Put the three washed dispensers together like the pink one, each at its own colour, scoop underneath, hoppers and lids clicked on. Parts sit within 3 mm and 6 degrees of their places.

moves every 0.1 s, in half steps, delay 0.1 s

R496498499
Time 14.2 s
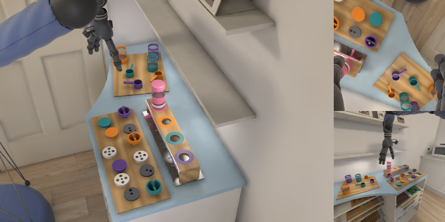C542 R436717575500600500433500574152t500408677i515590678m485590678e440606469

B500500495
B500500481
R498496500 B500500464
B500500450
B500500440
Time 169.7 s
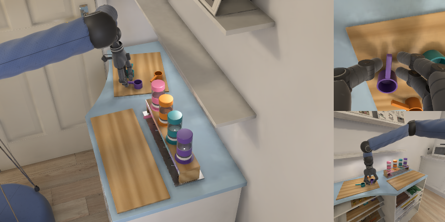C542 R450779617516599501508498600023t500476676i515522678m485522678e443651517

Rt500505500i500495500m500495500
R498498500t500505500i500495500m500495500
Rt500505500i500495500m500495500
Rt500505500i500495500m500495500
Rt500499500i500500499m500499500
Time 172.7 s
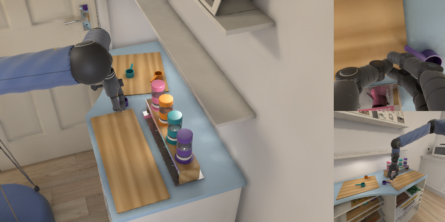C542 R447774560516599503491498600000t500495675i515505676m485505677e445644460

R489492517500450500500t500479502i500522502m500517501
R489492517500442500500t500481502i500517502m500518502e497496488
R490494519500438500500t500491500e497494490
R489494517500438500500t500496500i500503500e497496490
R489492517500438500500
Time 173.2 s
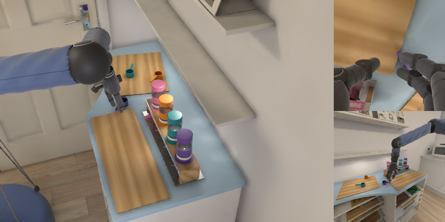C542 R445773565513599510447499585033t500471677i515528678m485526678e445643459

R491492517500440500500m500501500
R491494517500444500500
R491494517502454500500
R491494515500468500500e500496502
R495496506500482500500
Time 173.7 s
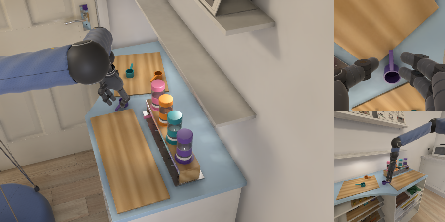C542 R443772569506599515412499547036t500470677i515529678m485529679e444643458

R496496504
hold
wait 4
R496496502
hold
hold
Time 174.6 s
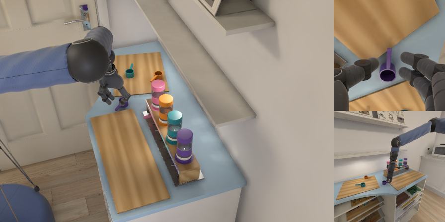C542 R442771570505599515408499540036t500470677i515529678m485529679e444642459

R498518502t500502500i500498500m500497500
R498538504t500505500i500495500m500494500
R498544504i500495500
R500534502500500500500t500505500i500495500m500494500
R498522500t500505500i500495500m500494500e504516502
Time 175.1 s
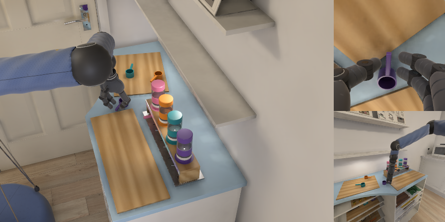C542 R442779571505599515408498540027t500475677i515524678m485523679e446646461

R498510500t500505500i500495500m500494500e502508500
R498502502t500505500i500495500m500494500e500502502
Rt500505500i500495500m500494500e500502500
Rt500505500i500495500m500494500
Rt500505500i500494500m500494499
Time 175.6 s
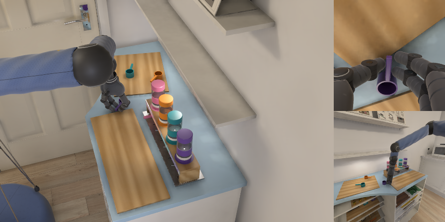C542 R442782571505599515408498540011t500482676i515517678m485515679e446647462

Rt500505500i500494500m500494499
Rt500501499i500499499m500498499
R496498500t500507496i500495497m500493497
Rt500515493i500489495m500488495
Rt500519491i500485494m500485493
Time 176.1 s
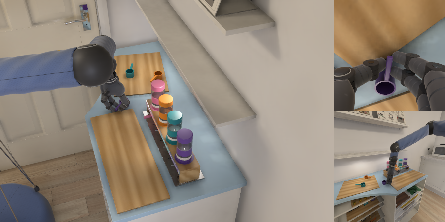C542 R442782571505599515408498540006t500485676i515514678m485512678e446647462

R498494500
R500482496m500485493
R501468486500502500500
R508466455500508500500
R518472424500514500500
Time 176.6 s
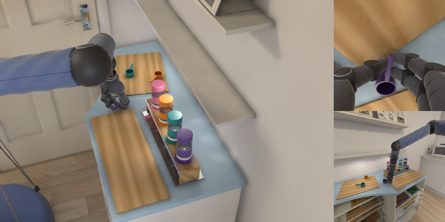C542 R443778569505599515409498541004t500486676i515514678m485512678e445646459

R524478404500518500500e475494400
R528480397500520500500
R526484398498522500500
R527486395498526500500e465510399
R527488395498528500500e461510399
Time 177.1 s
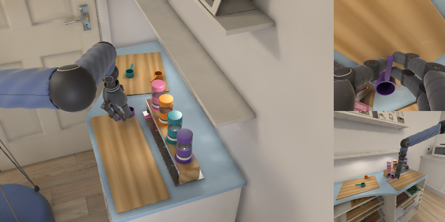C542 R450773542508599514418498557004t500486676i515513678m485512678e439645433

R526488398498526500500e459532397
R527488395498528500500e455546393
R529490395498528500500
R532490397498528500500
R532490399498528498500
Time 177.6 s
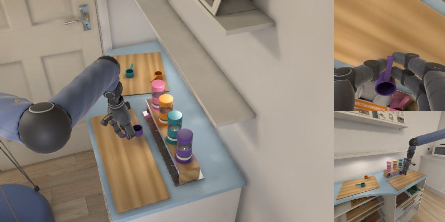C542 R458771516510599512433498575004t500486676i515513678m485512678e427652405

R534492397498528498500e448520426
R536496399498526500500e448518430
R542500400498526500500e453524440
R546506404498524498500e457528447
R555514415498522498500e471524464
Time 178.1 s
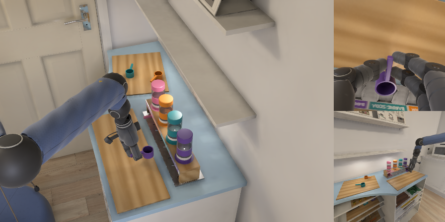C542 R469770485513599509456498590004t500486676i515513678m485512678e413658386

R559520433498518500500e487516483
R553524461498512498500
R539524487498508498500
R520512500500504498500
hold
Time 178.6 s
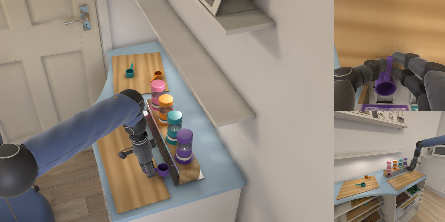C542 R483777473513599506468498595004t500486676i515513678m485512678e410662382

hold
hold
hold
hold
hold
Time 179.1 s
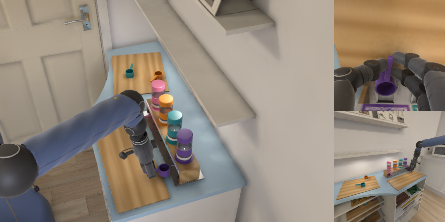C542 R483777472514599507468498595004t500486676i515513678m485512678e410662382

R498496502
hold
R498496502
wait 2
R510502503502496500500
R521510508504492502500
R529512512506490501500
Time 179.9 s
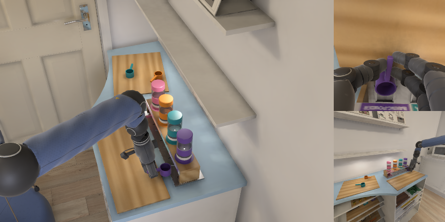C542 R485778473514599508466497594004t500486676i515513678m485512678e411662383

R531508511506492501500
R531502511
R531498511e520494522
R531496511500500498500e520490524
R529496512
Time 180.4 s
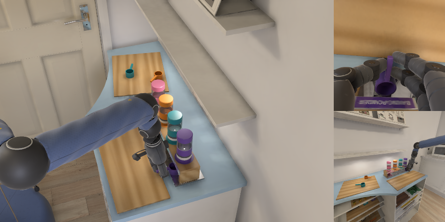C542 R494780476512599512462494592004t500486676i515513678m485512678e415662388

R523498508
R515500507
hold
R500496502
hold
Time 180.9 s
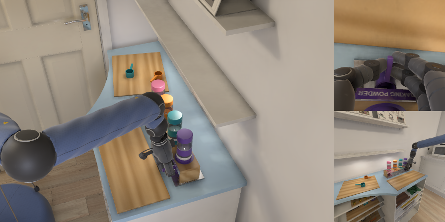C542 R499781478512599511462494592004t500486676i515513678m485511678e418661392

hold
Rt500513494i500489495m500488495
Rt500504499i500496499m500496499
Rt500499500i500501500m500501500
Rt500498500i500502500m500502500
Rt500497500i500503500m500503500
Rt500497500i500503500m500503500
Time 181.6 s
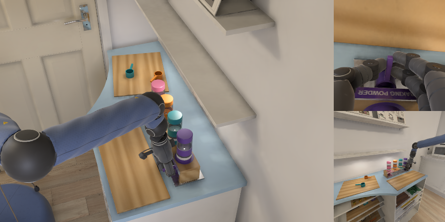C542 R499780478512599511462494592008t500484676i515515678m485513678e418661392

hold
Rt500499500i500502500m500504500
Rt500499500
hold
R496496500
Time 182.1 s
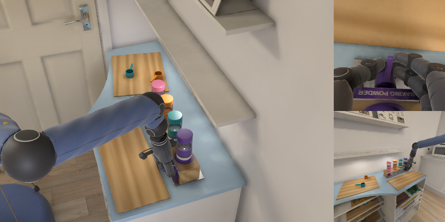C542 R499781478512599511462494592015t500481676i515518678m485518678e418661392

R486496497
R473496494
R465496491
R461496493
R464494505
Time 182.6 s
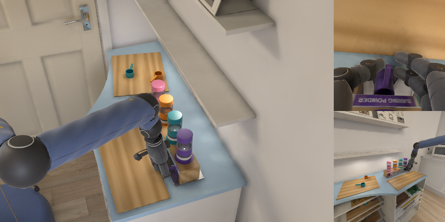C542 R493780476513599511462494592016t500480676i515519678m485519678e416662388

R471494516
R488494521
R504494520
R511494513
R513496507
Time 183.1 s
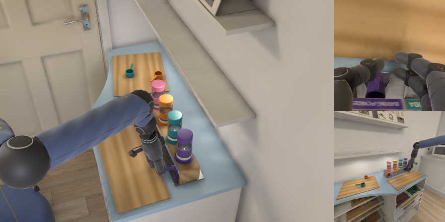C542 R490780480512599511462494592016t500480676i515519678m485519678e416662388

R512496505e511492515
R510496505e511494515
R508496505
R504498504
R502496502
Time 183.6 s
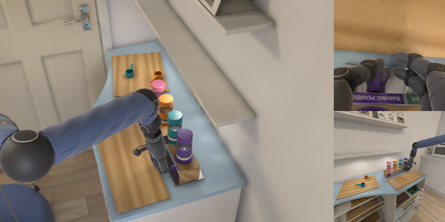C542 R494780481512599511462494592016t500480676i515519678m485519678e418661391

hold
R494496499t500499501
R490496499
R490496499
hold
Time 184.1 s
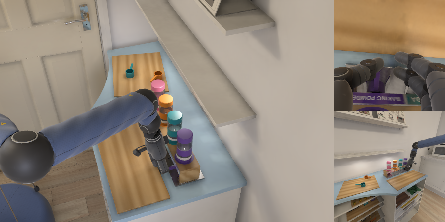C542 R493780481512599511462494592017t500479677i515519678m485519678e418661391

hold
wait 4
R498496498
hold
R496496500
hold
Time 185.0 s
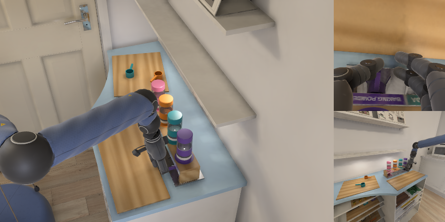C542 R493780481512599512462494592017t500479677i515519678m485519678e417661390

R498496502
R504496504
R506496503
R506498503
R506496503
R504496504
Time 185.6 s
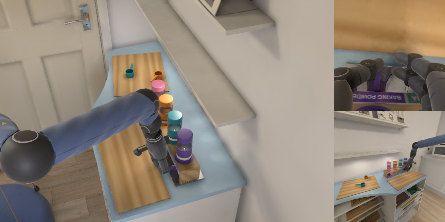C542 R494780481512599511462494592017t500479677i515519678m485519678e418661391

Rt500500499
R496496500
R492496501
hold
R496496500
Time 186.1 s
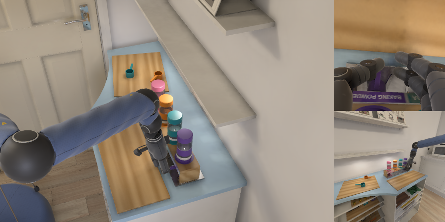C542 R494780481512599511462494592016t500480676i515519678m485519678e418661391

hold
hold
R483482509500498500500t500496501i500505500m500505500
R470470523t500490501i500510500m500510500
R458468550500494498500e507486511
R450474574500492500500t500494500e520484528
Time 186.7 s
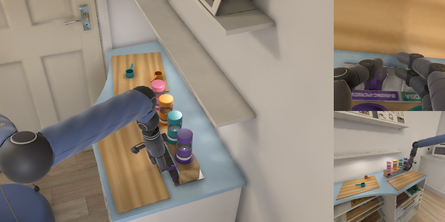C542 R491777483512599512461494592024t500476677i515523678m485523678e417660390

R447478589500490500500e527480540
R449480592500488500500
R449480593500488500500
R450482595500488500500
R450484595500486498500e535482559
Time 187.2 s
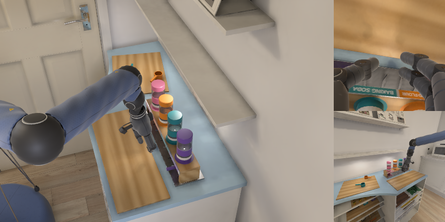C542 R479772503512598513453495588036t500470677i515528678m485528679e424655401

R452484598500486498500e535478563
R456484598500486500500e536482569
R462484599502486500500e534486571
R468482601502484500500e532484574
R472482603502484498500e531484582
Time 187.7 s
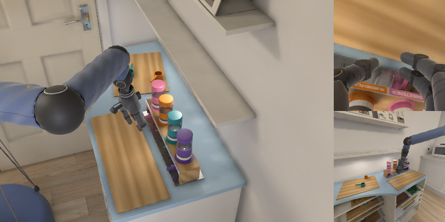C542 R466768532512598514442496581036t500470677i515529678m485529679e434649420

R479482604502484498500
R483482606500486498500
R491482605500486498500
R495484607502484498500e522490591
R501484604502484498500e517490589
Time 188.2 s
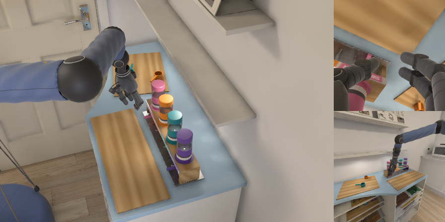C542 R462764560511598515431497572036t500470677i515529678m485529679e442645445

R507482604502486498500e515494589
R511484605502486498500e512494591
R515486605502486498500
R521490605502486496500
R525496602502488496500
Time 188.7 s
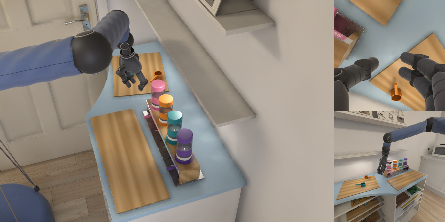C542 R464761589510598518422497562036t500470677i515529678m485529679e446641471

R530506600502488496500
R536516595502488498500e500518594
R543530583502490498500
R546538568502492496500
R540540543502494496500
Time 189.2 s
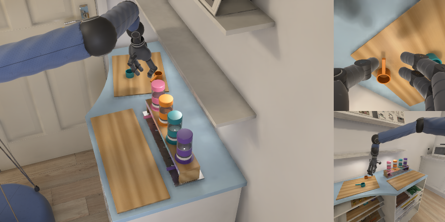C542 R474764615509598519415498553036t500470677i515529678m485529679e446645496

R530532522
R514518505
R504502500502500498500
hold
hold
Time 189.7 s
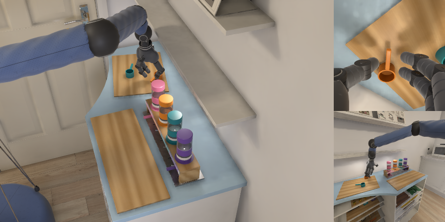C542 R480772621510598520414498550036t500470677i515529678m485529679e446651504

R498516502t500505500i500495500m500495500
R498532502500502500500m500494500
R498538502t500505500i500495500m500494500
R498530502t500505500i500495500m500494500e503522508
R498516502502502498500t500505500i500495500m500494500e501510508
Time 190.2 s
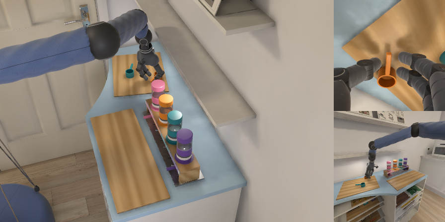C542 R481777621510598520414498551027t500475677i515524678m485523679e447654504

R498506502t500505500i500495500m500494500e500508506
Rt500505500i500494500m500494500e500508504
R498498500t500505500i500495500m500494500
Rt500505500i500494500m500494500
Rt500505500i500494500m500494500
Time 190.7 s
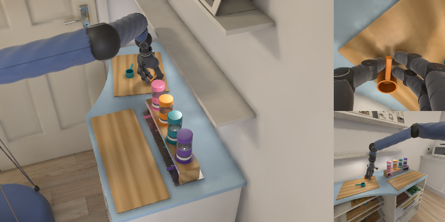C542 R481780621511597521414498552011t500482677i515517678m485515679e447655505

Rt500501500i500494500m500499499
Rt500505498i500497498m500495498
Rt500512494i500492495m500490495
Rt500519491i500488494m500485494
Rt500520491i500486494m500484493
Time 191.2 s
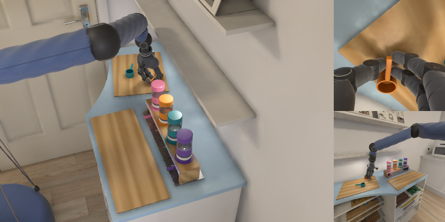C542 R481780621511597521414498552006t500484677i515513678m485512678e447655505

R496494500t500519491
R496482498
R491468491
R473466466498506500500
R453470438498510500500
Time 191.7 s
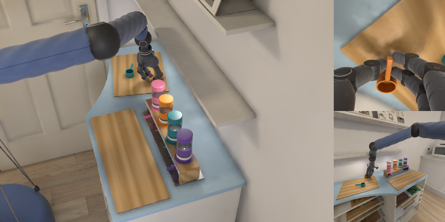C542 R480777620511597521414499552004t500486676i515513678m485512678e447653503

R439478421500514500500
R435484415500516502500e505490417
R433490413498516502500e502490424
R435494415498518502500e500494424
R437494413498520502500e498496424
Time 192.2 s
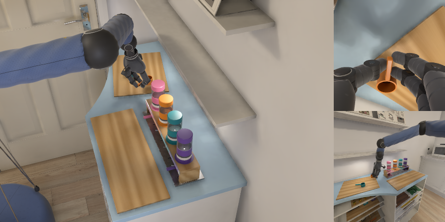C542 R466772600514597519422499562004t500486676i515513678m485512678e448648483

R442492406498520502500e496496422
R450492404498520502500
R458494401498522502500
R467494396498522500500
R477494396498522500500e484502407
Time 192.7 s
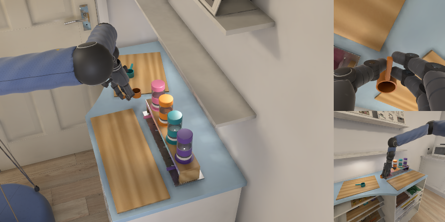C542 R452770575517597516435498576004t500486676i515513678m485512678e446647461

R487492395498522502500e478498407
R495492394498522502500e474502402
R505494395498520502500e471512398
R515494394498520500500e467512398
R526500398498520500500e464514401
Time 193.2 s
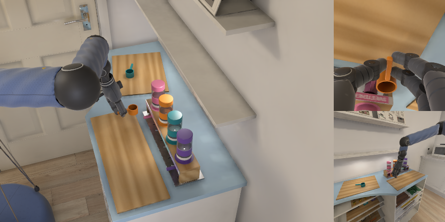C542 R450769546519597513451498587004t500486676i515513678m485512678e440648434

R532508405500518500500e462520411
R546520422498516500500
R556530445498512500500
R552534474498510500500
R538526495
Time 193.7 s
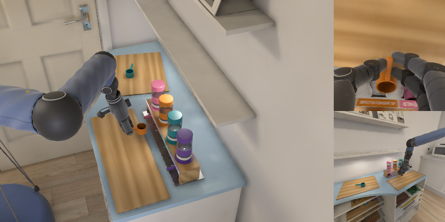C542 R461773523520597510465498594004t500486676i515513678m485512678e432653414

R518512504500504498500
hold
R496496500500500498500
hold
R500500502
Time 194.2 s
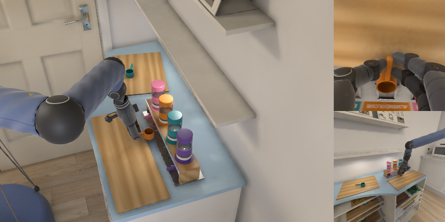C542 R467777522521597509468498595004t500486676i515513678m485512678e433655415

R509504507502498498500
R519508510502496496500
R525508512502496496500
R529506516502496498500e507506511
R531502513e507502513
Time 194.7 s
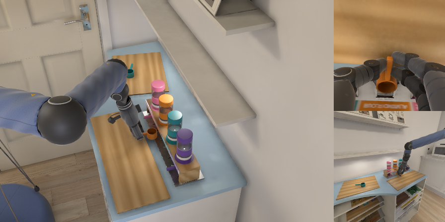C542 R470779524522597510466498594004t500486676i515513678m485512678e434657416

R533498513e507502513
R531496513e507504513
R529496512e507504513
R523498508e505504508
R515500507
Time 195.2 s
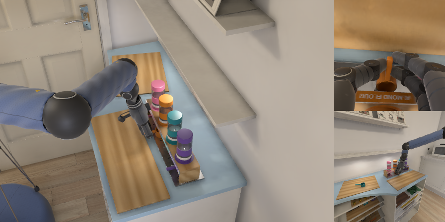C542 R480780527522597511465498594004t500486676i515513678m485512678e436656421

hold
hold
hold
R498498500t500509497i500493498m500492497
Rt500499500i500499500m500499500
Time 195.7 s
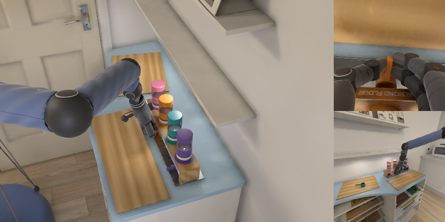C542 R482781528522597511465498594004t500486676i515513678m485512678e436656422

Rt500498500i500501500m500501500
Rt500498500i500503500m500503500
Rt500497499i500504499m500504499
Rm500504500
Rt500498500i500502500m500505500
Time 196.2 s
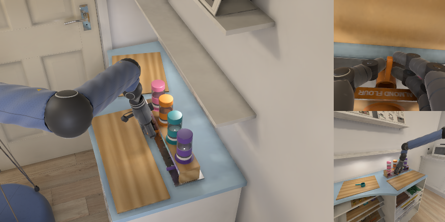C542 R482781528522597511465498594010t500482676i515516678m485515678e436656422

Ri500502500
R490496499i500501501m500502500
R480496496
R471496492t500499500i500501500
R463496491
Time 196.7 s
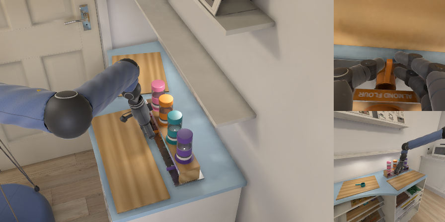C542 R480781528522597511465498594016t500480676i515519678m485519678e436657421

R462496499
R467494511
R480492520
R498492520e507494517
R509494517
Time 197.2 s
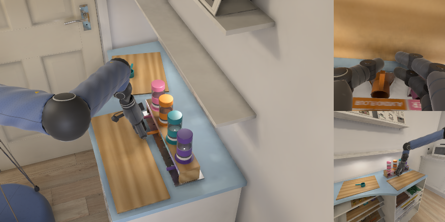C542 R472780528523597511465498594017t500479676i515519678m485519678e436657420

R513496511
R510496505
R508496505
R506496505
R506498505
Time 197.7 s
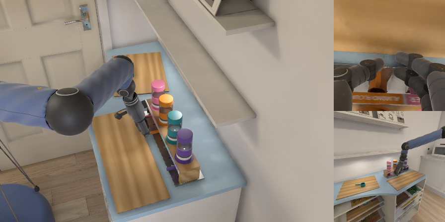C542 R476780531522597511465498594017t500479676i515519678m485519678e437656423

hold
R500496502
R496496500
R492496499
R490496497
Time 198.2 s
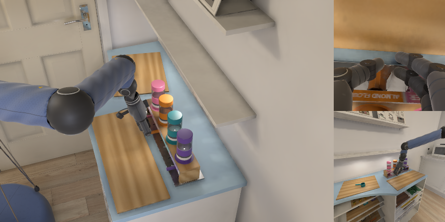C542 R477780532522597511465498594017t500479676i515519678m485519678e437656424

hold
hold
hold
R483484509500490500500t500491500i500509500m500509500
R468472521500478500500
